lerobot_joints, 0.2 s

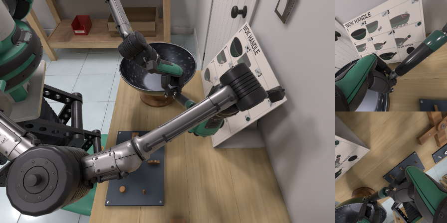R joints 67 54 -47 73 93 -108 114, 511 -303 224, -4 85 -52, -22 -51 -83, 0, tips 13 40 124, 18 47 124, 6 45 63, -10 43 56, -22 42 51. L joints 105 -1 -114 86 60 -62 113, 499 -154 147, 4 -21 -98, -99 -11 -1, 0, tips 16 -38 123, 16 -54 125, 6 -45 63, -10 -44 55, -22 -42 50. Torso joints 303. Base. Camera 341 -603 646, 17 60 -78, 96 -29 -1
{"right_j1.pos": 66.6, "right_j2.pos": 54.1, "right_j3.pos": -46.9, "right_j4.pos": 73.1, "right_j5.pos": 93.3, "right_j6.pos": -108.4, "right_j7.pos": 114.4, "right_grip.pos": 0, "right_thumb_x.pos": 12.9, "right_thumb_y.pos": 40.2, "right_thumb_z.pos": 123.9, "right_index_x.pos": 17.8, "right_index_y.pos": 47.0, "right_index_z.pos": 124.2, "right_middle_x.pos": 6.2, "right_middle_y.pos": 45.0, "right_middle_z.pos": 62.9, "right_ring_x.pos": -10.0, "right_ring_y.pos": 42.9, "right_ring_z.pos": 55.8, "right_little_x.pos": -21.7, "right_little_y.pos": 41.7, "right_little_z.pos": 50.9, "left_j1.pos": 104.7, "left_j2.pos": -1.5, "left_j3.pos": -114.5, "left_j4.pos": 86.2, "left_j5.pos": 59.9, "left_j6.pos": -61.8, "left_j7.pos": 112.7, "left_grip.pos": 0, "left_thumb_x.pos": 16.4, "left_thumb_y.pos": -38.0, "left_thumb_z.pos": 122.8, "left_index_x.pos": 16.5, "left_index_y.pos": -53.6, "left_index_z.pos": 124.5, "left_middle_x.pos": 6.1, "left_middle_y.pos": -45.3, "left_middle_z.pos": 62.9, "left_ring_x.pos": -10.1, "left_ring_y.pos": -43.7, "left_ring_z.pos": 55.3, "left_little_x.pos": -21.9, "left_little_y.pos": -41.8, "left_little_z.pos": 50.5, "t1.pos": 303.1, "forward.pos": 0.0, "left.pos": 0.0, "turn_left.pos": 0.0}

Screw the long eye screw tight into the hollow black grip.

{"right_j1.pos": 66.7, "right_j2.pos": 54.0, "right_j3.pos": -47.0, "right_j4.pos": 73.1, "right_j5.pos": 93.2, "right_j6.pos": -108.4, "right_j7.pos": 114.5, "right_grip.pos": 0, "right_thumb_x.pos": 17.0, "right_thumb_y.pos": 51.1, "right_thumb_z.pos": 120.2, "right_index_x.pos": 17.9, "right_index_y.pos": 41.1, "right_index_z.pos": 122.2, "right_middle_x.pos": 6.2, "right_middle_y.pos": 45.1, "right_middle_z.pos": 62.9, "right_ring_x.pos": -10.1, "right_ring_y.pos": 43.8, "right_ring_z.pos": 55.4, "right_little_x.pos": -21.3, "right_little_y.pos": 41.7, "right_little_z.pos": 50.9, "left_j1.pos": 104.6, "left_j2.pos": -1.3, "left_j3.pos": -114.4, "left_j4.pos": 86.0, "left_j5.pos": 60.2, "left_j6.pos": -61.5, "left_j7.pos": 112.2, "left_grip.pos": 0, "left_thumb_x.pos": 19.5, "left_thumb_y.pos": -70.0, "left_thumb_z.pos": 105.9, "left_index_x.pos": 23.0, "left_index_y.pos": -23.2, "left_index_z.pos": 107.0, "left_middle_x.pos": 6.5, "left_middle_y.pos": -45.2, "left_middle_z.pos": 62.6, "left_ring_x.pos": -10.2, "left_ring_y.pos": -43.8, "left_ring_z.pos": 55.1, "left_little_x.pos": -21.5, "left_little_y.pos": -41.8, "left_little_z.pos": 50.7, "t1.pos": 303.1, "forward.pos": 0.0, "left.pos": 0.0, "turn_left.pos": 0.0}
